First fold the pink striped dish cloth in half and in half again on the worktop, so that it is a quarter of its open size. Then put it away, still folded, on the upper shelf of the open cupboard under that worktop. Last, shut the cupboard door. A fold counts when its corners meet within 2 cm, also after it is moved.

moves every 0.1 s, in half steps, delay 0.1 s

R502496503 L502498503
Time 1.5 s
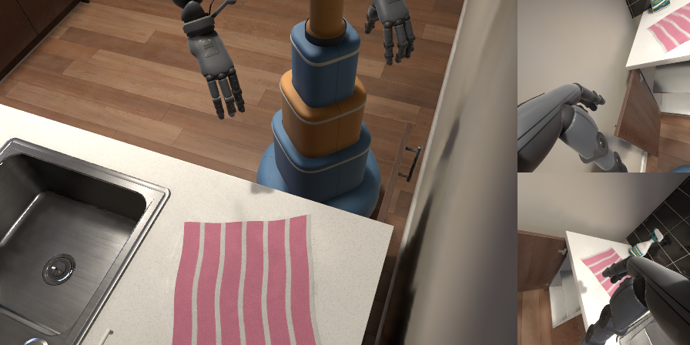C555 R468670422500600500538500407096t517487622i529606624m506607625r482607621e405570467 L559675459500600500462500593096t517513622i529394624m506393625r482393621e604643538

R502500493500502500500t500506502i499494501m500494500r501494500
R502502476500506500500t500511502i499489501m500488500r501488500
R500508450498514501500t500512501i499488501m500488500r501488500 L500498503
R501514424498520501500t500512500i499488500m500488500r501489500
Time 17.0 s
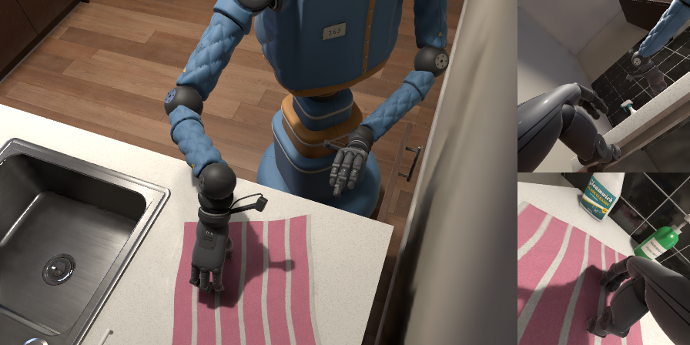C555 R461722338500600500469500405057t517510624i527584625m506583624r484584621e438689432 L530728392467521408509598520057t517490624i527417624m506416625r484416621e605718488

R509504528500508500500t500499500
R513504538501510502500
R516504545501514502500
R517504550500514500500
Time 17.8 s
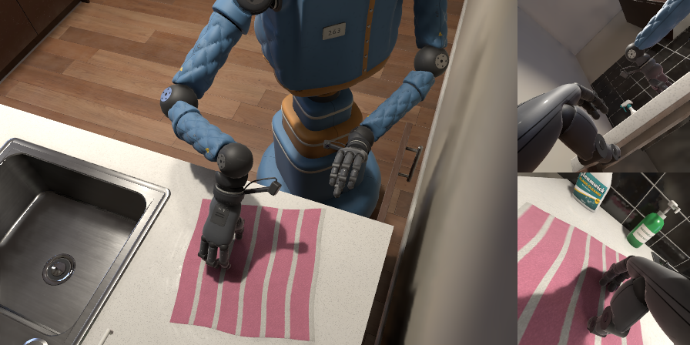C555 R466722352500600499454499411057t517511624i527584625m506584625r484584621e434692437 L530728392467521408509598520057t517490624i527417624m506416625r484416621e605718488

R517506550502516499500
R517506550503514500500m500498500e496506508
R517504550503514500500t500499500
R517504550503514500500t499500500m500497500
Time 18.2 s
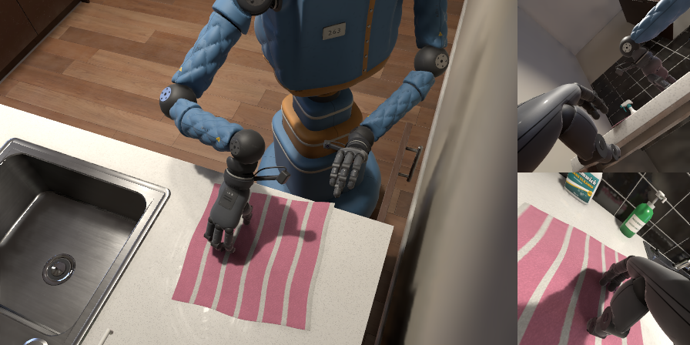C555 R470722362500600499443499418059t517509624i527584625m506585625r484584621e432694440 L530728392467521408509598520057t517490624i527417624m506416625r484416621e605718488

R516504548502514499500t499500500
R514504542502512499500t500501500
R512504533503508500500t501500500
R508504524503506500500
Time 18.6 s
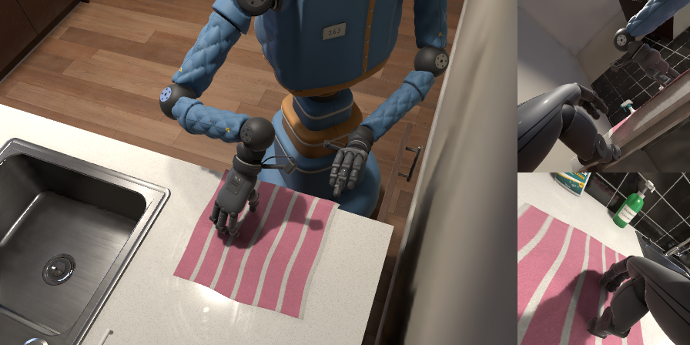C555 R472722370500600499435499424057t516510624i527584625m506584625r484584621e433696441 L530728392467521408509598520057t517490624i527417624m506416625r484416621e605718488

R505504514
Rt500499500
hold
hold
R502504506
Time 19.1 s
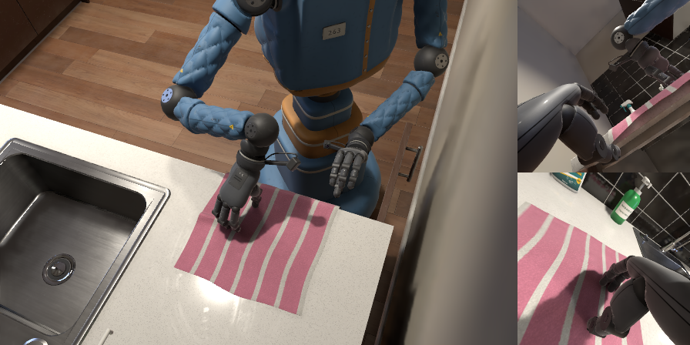C555 R473722372500600499434499425057t517510624i527584625m506583625r484584621e433696441 L530728392467521408509598520057t517490624i527417624m506416625r484416621e605718488

hold
R503504508t499499500
R504504509
R504502509502502499500m500499500
R504494509
R503482508t500499500
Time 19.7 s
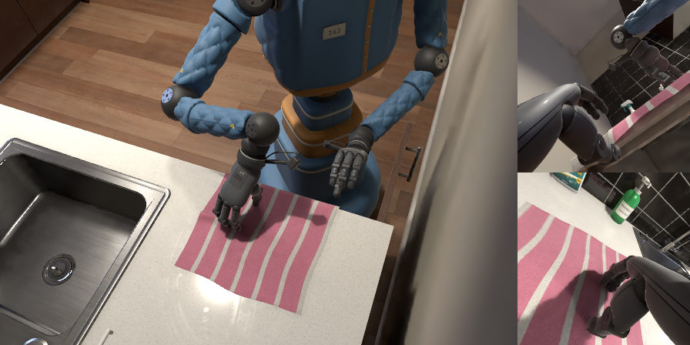C555 R473722373500600499434500425057t517510623i527584625m506583624r484584621e433697441 L530728392467521408509598520057t517490624i527417624m506416625r484416621e605718488

R500472507497500502500
R500466510494498505500m500501500
R500470517487496510500t500501500
R501480524480492513500
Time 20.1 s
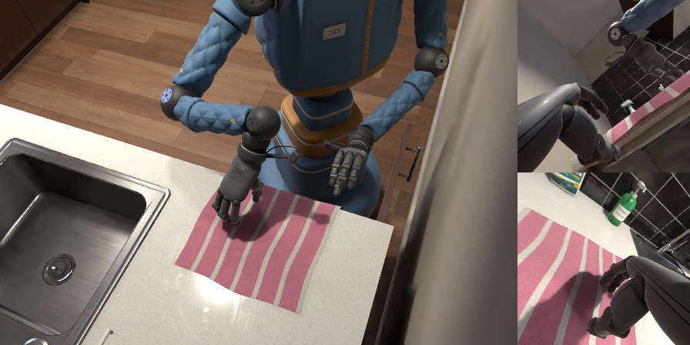C555 R474717374498600498434497425058t516509623i527584625m506583624r484584621e433695441 L530728392467521408509598520057t517490624i527417624m506416625r484416621e605718488

R498490531475490516500
R498494534473488520500
R500496533473488520500
R500498533472490519500
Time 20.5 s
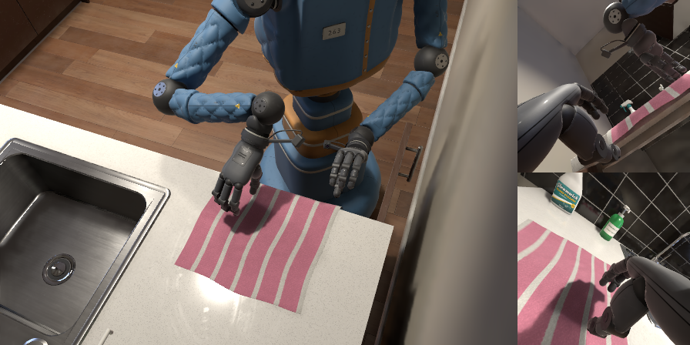C555 R473715380485596477442473423057t516510624i527584625m506583624r484584621e426693447 L530728392467521408509598520057t517490624i527417624m506416625r484416621e605718488

R498498534472490519500
R499498536472488519500
R500500533472488519500
R500500533472488519500
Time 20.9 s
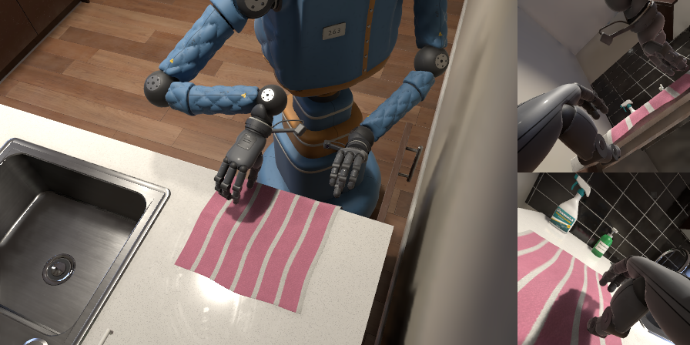C555 R472714385476588458453452426057t516510624i527584625m506583624r484584621e422691451 L530728392467521408509598520057t517490624i527417624m506416625r484416621e605718488

R497498532473490520500e485490514
R497498532472490519500
R498502534470488517500 L501496502500498500500
R499508538471486514500 L498496501500496497500
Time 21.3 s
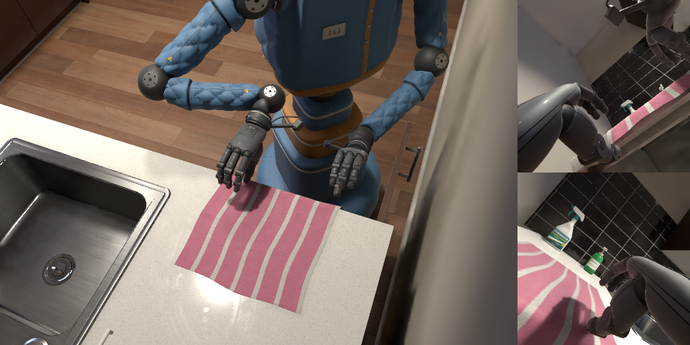C555 R471714392469570436469429437057t516510624i527584625m506583624r484584621e417689456 L530728392467522408509598520057t517490624i527417624m506416625r484416621e605718488

R497514540470484510500 L497496500500492497500
R497522542469482506500 L496496498500488497500
R498528544471482504500t500497500 L496498498502486496500
R498528544470480503500 L496498498502486496500
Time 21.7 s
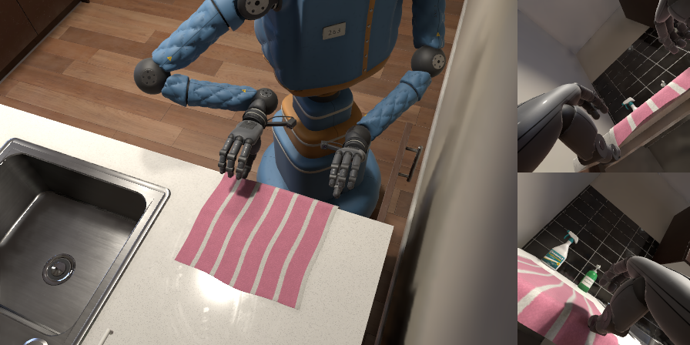C555 R471718400474552419482414452056t517512623i527584625m506583624r484584621e414689461 L529728391474523406509597521057t517490624i527417624m506416625r484416621e601719489

R499528546470480503500 L498496497501486494500e480498497
R499528546470480503500 L495496496501486494500
R500526543471480502500e499524536 L495496496502486496500e476496495
R498524541473482500500e500526540 L496498498502486496500
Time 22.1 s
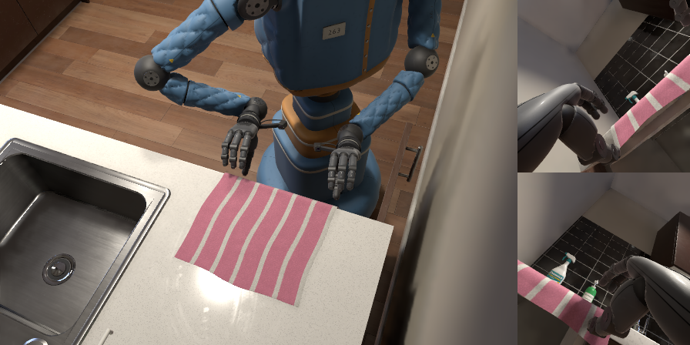C555 R471724409486531406490405470057t517510623i527584625m506583624r484584621e414693468 L528728390484525404511597523057t517490624i527417624m506416625r484416621e597719489

R499520536477486502500e502524533 L497496500500488497500
R500514523484488502500e502516523 L497496500500492497500
R500508513491494502500
R500500507496498501500 L501496502500498500500
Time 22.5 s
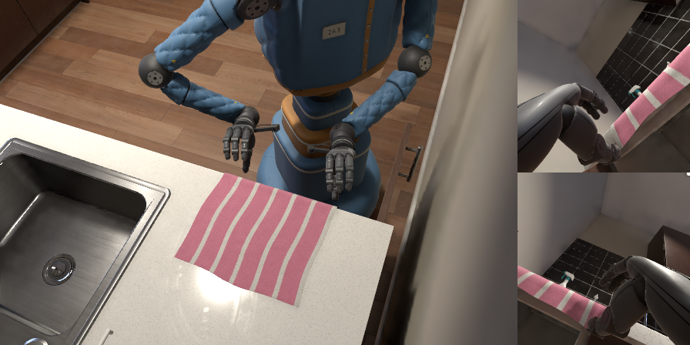C555 R471728415496517402493402483057t517510623i527584625m506583624r484584621e414697473 L528728389492526404511596525057t517490624i527417624m506416625r484416621e593719489

hold
hold
hold
hold
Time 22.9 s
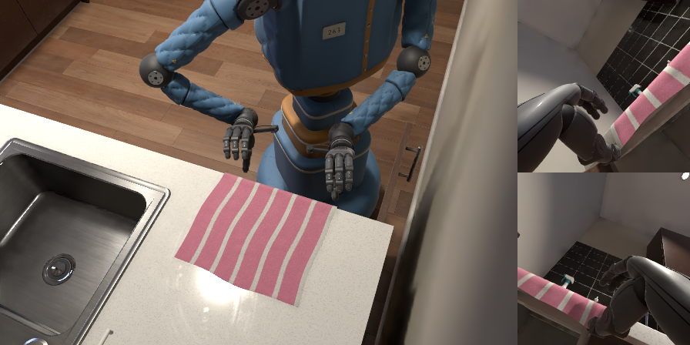C555 R471728415496516401493401484057t517510623i527584625m506583624r484584621e414697473 L528728389493526404511596525057t517490624i527417624m506416625r484416621e593719489

hold
R503498500
L501496502
hold
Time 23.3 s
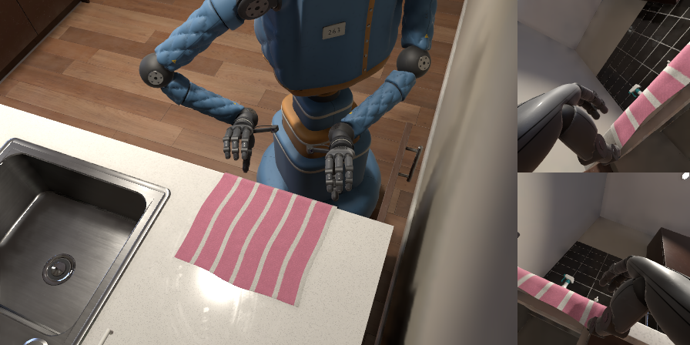C555 R471728415496516401493401484057t517510623i527584625m506583624r484584621e414697473 L528728389493526404511596525057t517490624i527417624m506416625r484416621e593719489

hold
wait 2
R501492502502500499500
R504476495508500497500e490484500
R509454486517500492500e482468496
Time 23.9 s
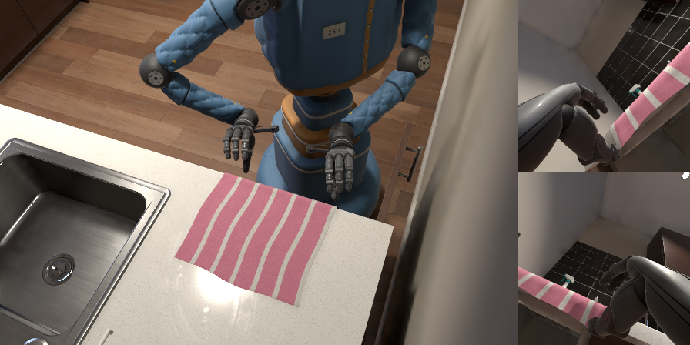C555 R471727415496517402493402483057t517510623i527584625m506583624r484584621e413696473 L528728389493526404511596525057t517490624i527417624m506416625r484416621e593719489

R514434479524500489500
R517422470529500488500
R517430450530500487500
R516446431529500488500
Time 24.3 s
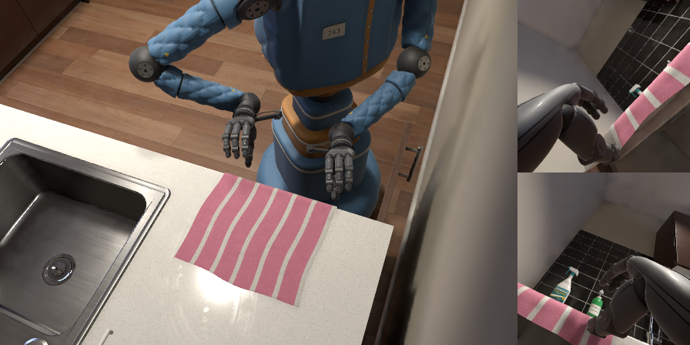C555 R474714408498536407485408464057t517510623i527584625m506583624r484584621e409683467 L528728389493526404511596525057t517490624i527417624m506416625r484416621e593719489

R514466415524500489500
R511482404520500490500
R508494401517500492500
R509500398515500494500
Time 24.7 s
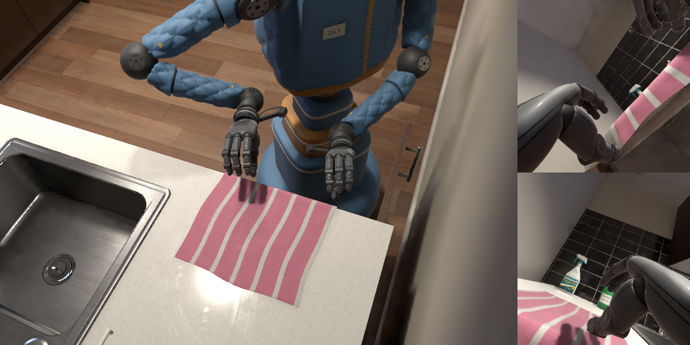C555 R477709392502551414478416450057t517510623i527584625m506583624r484584621e410678461 L528728389493526404511596525057t517490624i527417624m506416625r484416621e593719489

R507504397515500494500
R508506401512500493500
R504512419509500496500
R500520443508500497500e521528484
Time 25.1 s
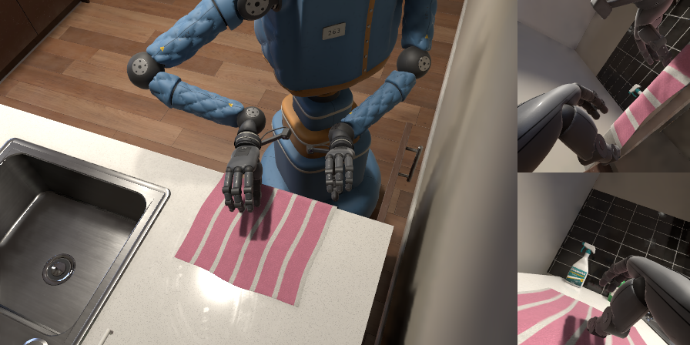C555 R478711370505560420475424441057t517510623i527584625m506583624r484584621e414684457 L528728389493526404511596525057t517490624i527417624m506416625r484416621e593719489

R497522470e514516489
R497520490
R498514501
R500508503
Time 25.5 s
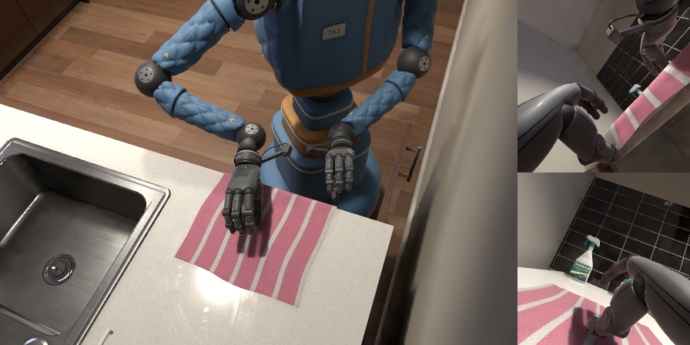C555 R478715362506563422473426438057t517510623i527584625m506583624r484584621e417688456 L528728389493526404511596525057t517490624i527417624m506416625r484416621e593719489

R498504497
R496502491
R493502488t499497500
R493500488t499496500
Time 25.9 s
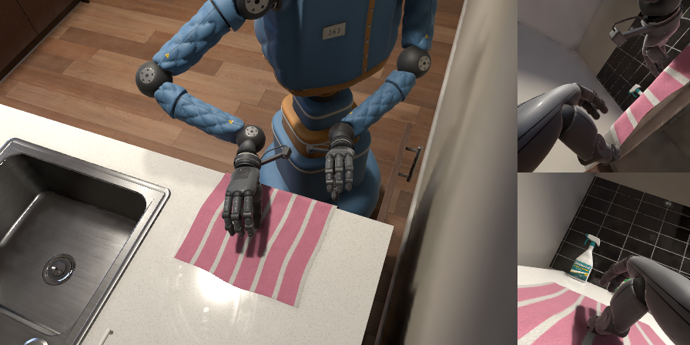C555 R478716360506563422474426438055t518512623i527584625m506583624r484584621e417689455 L528728389493526404511596525057t517490624i527417624m506416625r484416621e593719489

R494500489
R496500491t499495500
hold
Rt498494500
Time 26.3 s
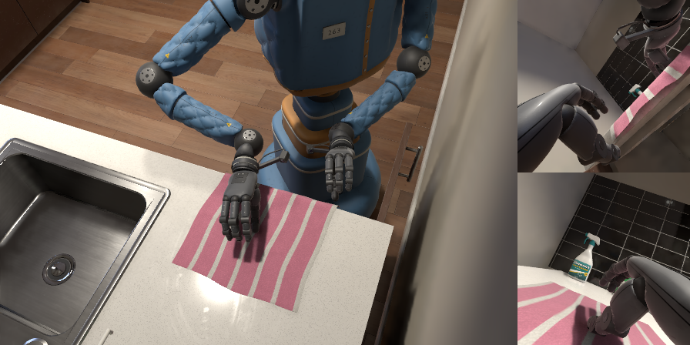C555 R477716358506563422473426438055t518512623i527584625m506583624r484584621e417689455 L528728389493526404511596525057t517490624i527417624m506416625r484416621e593719489

hold
hold
Rt498494500
hold
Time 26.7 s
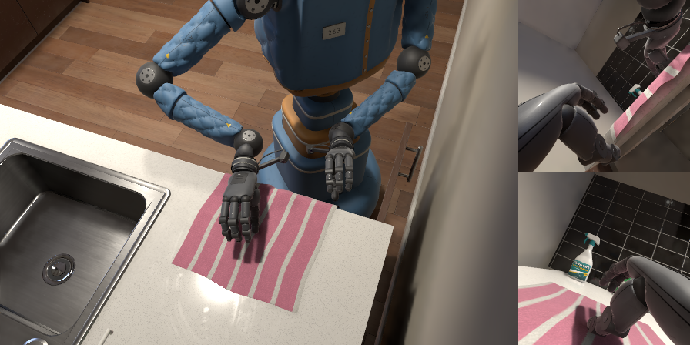C555 R477716358506563422473426438056t517511623i527584625m506583624r484584621e417689455 L528728389493526404511596525057t517490624i527417624m506416625r484416621e593719489

Rt498494500
Rt498493500
hold
R500502500
R499502498
R499500498t498493500
R498496497
R499490498t498494500
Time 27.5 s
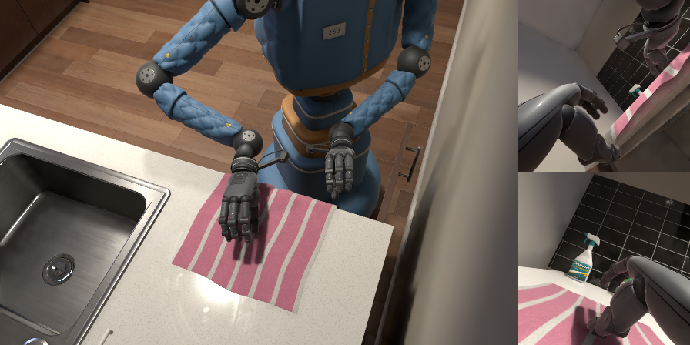C555 R476715357506563422473426438059t517508624i527584625m506583624r484584621e417688455 L528728389493526404511596525057t517490624i527417624m506416625r484416621e593719489

R500484503
R501478522497500502500t498498500
R503474548494500502500t500503500
R504478575491502504500t502505500
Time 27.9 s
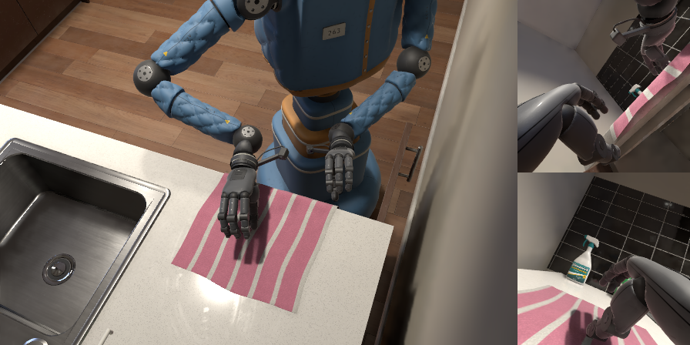C555 R476711361505562421474425439062t515505624i527584625m506583624r484584621e415685456 L528728389493526404511596525057t517490624i527417624m506416625r484416621e593719489

R502488599488502507500
R501494612486500505500t501503500
R500496613486500505500e482472516
R500496613485500506500
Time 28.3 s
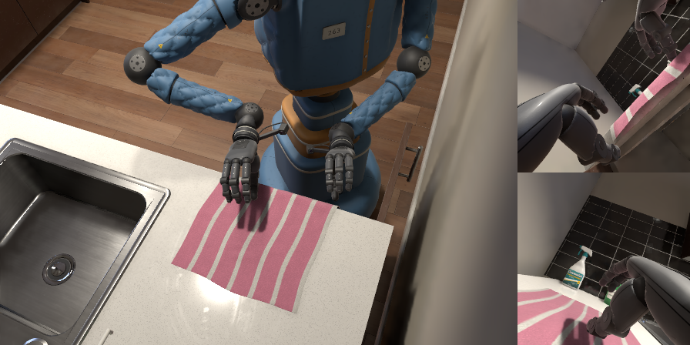C555 R477710381503555417477419446058t517509624i527584625m506583624r484584621e411680459 L528728389493526404511596525057t517490624i527417624m506416625r484416621e593719489

R499498611483500508500
R495510606479500508500
R489526598473500510500
R484548579468502514500
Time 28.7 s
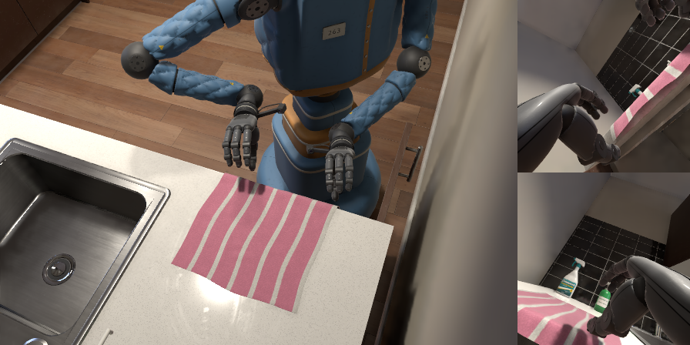C555 R475712406500540408483410460058t517510624i527584625m506583624r484584621e409682466 L528728389493526404511596525057t517490624i527417624m506416625r484416621e593719489

R482570559466502515500
R483576540470500513500
R486564525476498511500 L500496503
R492540513485500506500e513536528
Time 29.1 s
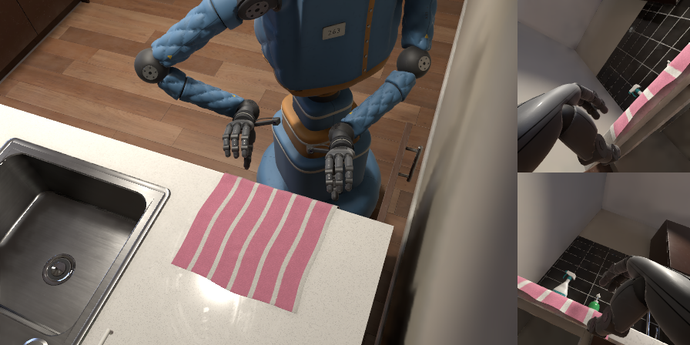C555 R471726415497518402492402482058t517510624i527584625m506583624r484584621e413696476 L528728389493526404511596525057t517490624i527417624m506416625r484416621e593719489

R498516507495500504500e507518520
hold
R501496502500500500500
hold
Le505490486
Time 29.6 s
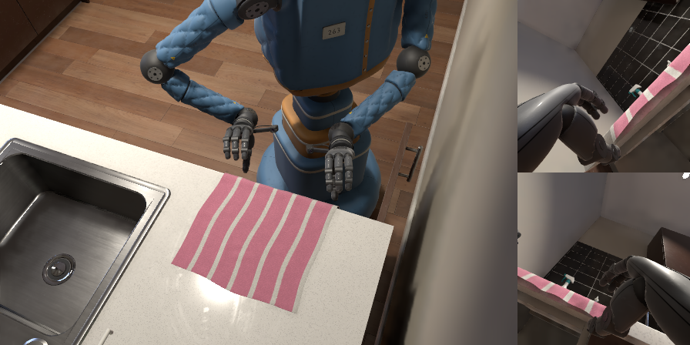C555 R471728415497516401493401484058t517510624i527584625m506583624r484584621e413698478 L528728389493526404511596525057t517490624i527417624m506416625r484416621e593719489

Le512478473
Le512470466
Le509468466
Le506466465
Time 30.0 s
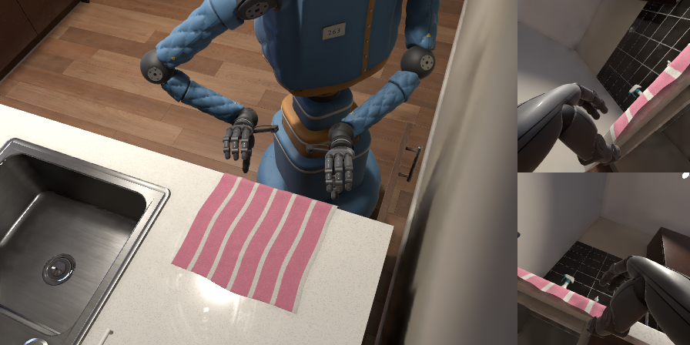C555 R471728415497516401493401484058t517510624i527584625m506583624r484584621e413698478 L528728389493526404511596525057t517490624i527417624m506416625r484416621e596714483

Le502464466
Le499462468
Le494460469
Le492460469
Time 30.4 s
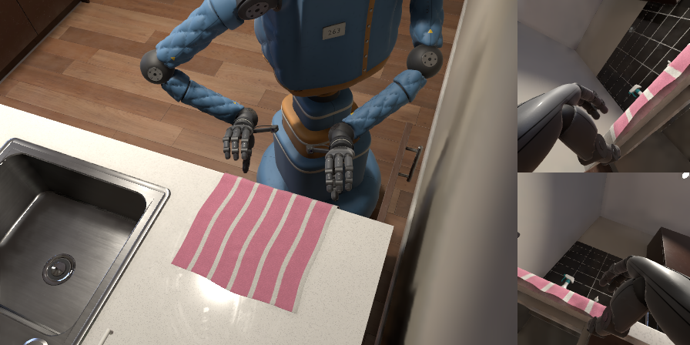C555 R471728415497516401493401484058t517510624i527584625m506583624r484584621e413698478 L528728389493526404511596525057t517490624i527417624m506416625r484416621e596708477

Le488460471
R500498500 L498496501
R498496497 L498496497
R494496489 L496498491
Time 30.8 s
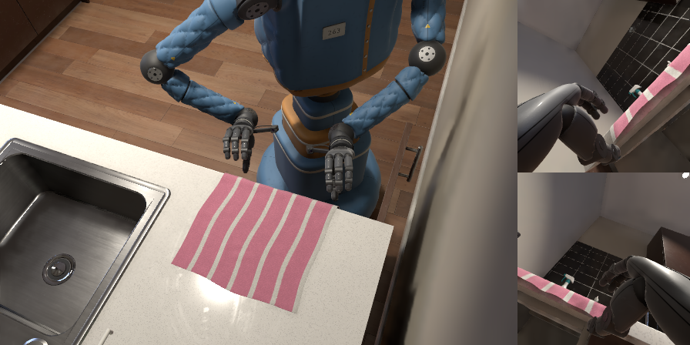C555 R471728415497516401493402484058t517510624i527584625m506583624r484584621e413698478 L528728389493526404511596525057t517490624i527417624m506416625r484416621e595700472

R491496482 L492496483e479506506
R490496477 L490496477e474512509
R489498476 L490496477e471512512
R490498477 L489498478e467510510
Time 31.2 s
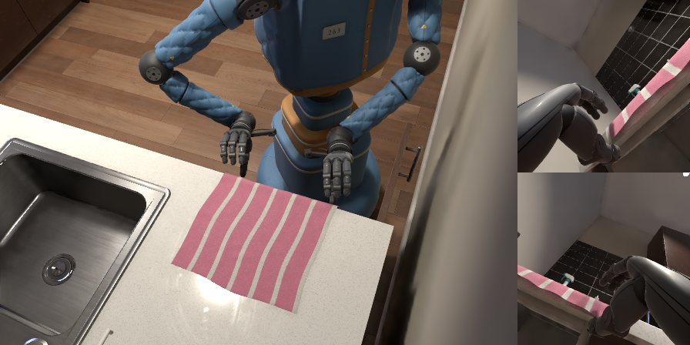C555 R468728410497516401493401484058t517510624i527584625m506583624r484584621e413697476 L526728384493526404511596525057t517490624i527417624m506416625r484416621e589702474

R492496479 L492498479e466504508
R492496483 L494498485
R494496489 L497496490
L498496497
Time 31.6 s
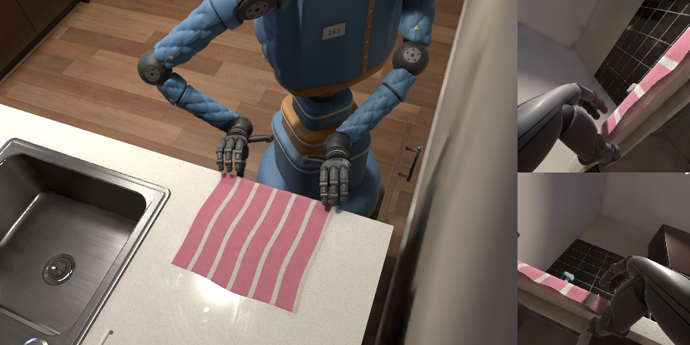C555 R466728405497516401493401484058t517510624i527584625m506583624r484584621e413696474 L524728380493526404511596525057t517490624i527417624m506416625r484416621e583703475

hold
R501496502
hold
Ri500499500m500499500r500499500 Lt500498500i500502500m500501500r500501500
Rt500504500i500495500m500495500r500495500 Lt500495500i499505500m500505500r500505500
R502492503 L502492503t500495500
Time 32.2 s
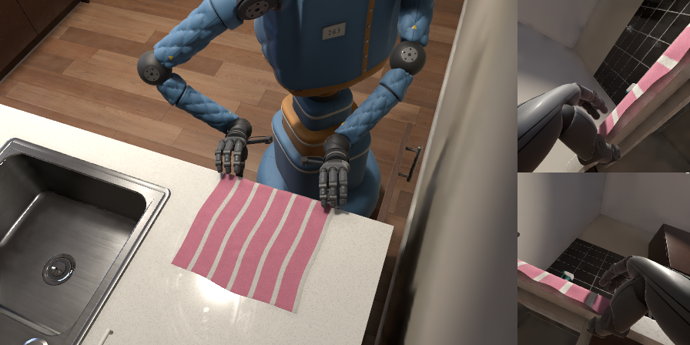C555 R466728405497516401493401484057t517510624i527583625m506583624r484584621e413696474 L523728379493526404511596525055t517489624i527418625m506417625r484416621e583702475

R502488503t500504500i500495500m500495500r500495500 L501486504t500495500i500505500m500505500r500505500
R502484503t500504500i500495500m500495500r500495500 L502482503t500496500i500505500m500505500r500505500e510502500
R500480503t500504500i500495500m500495500r500495500 L502480503t500496500i500505500m500505500r500505500e511506502
R500478503t500504500i500495500m500495500r500495500 L502478503t500497500i500505500m500505500r500505500e512504499
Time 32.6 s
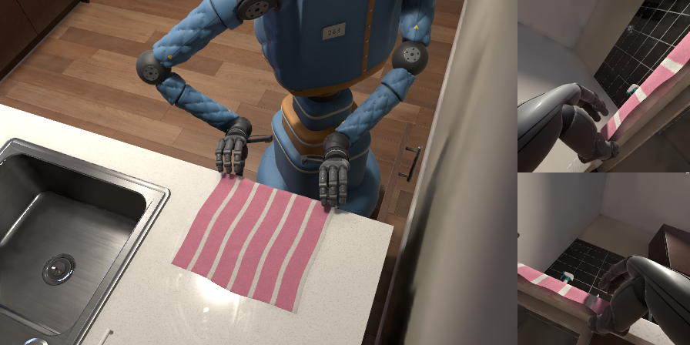C555 R466726405497516401493402484045t517515624i526577625m506576624r485577621e412694474 L524726379493526404511596525042t517483624i526424625m506424625r485423621e586703475

R502478503t500504500i499495500m500495500r500495500 L500478503t500496500i500505500m500505500r500505500e510502497
R502478503t500504500i499495500m500495500r500495500 L501478502t500496500i500504500m500505500r500505500e510502500
R500480503t500505500i499494500m500495500r500495500 L502478503t500496500i500504500m500505500r500505500e508502501
R500480503t500505500i499494500m500495500r500494500 L501480504t500495500i500504500m500505500r500505500e507502502
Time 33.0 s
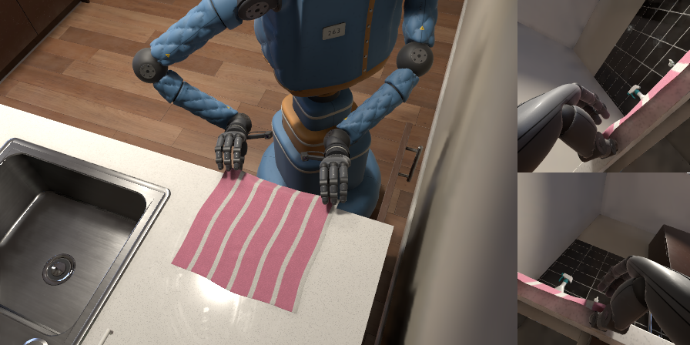C555 R466722405497516401493402484036t517519624i526571625m506571625r485571621e411691473 L523722379493526404511596525035t517481624i526429625m506429625r485429621e588703474

R501486504t500505500i499494500m500495500r501494500 L501486504t500495500i500504500m500505500r500505500e502504503
R502492503t500505500i499494500m500495500r501494500 Lt500495500i500504500m500505500r500505500e501506504
R502496503t500506500i499494500m500495500r501494500 L502496503t500494500i500504500m500505500r500505500
R502500503t500506500i499494500m500495500r501494500 L504498505t500494500i500505500m500505500r500505500e498510507
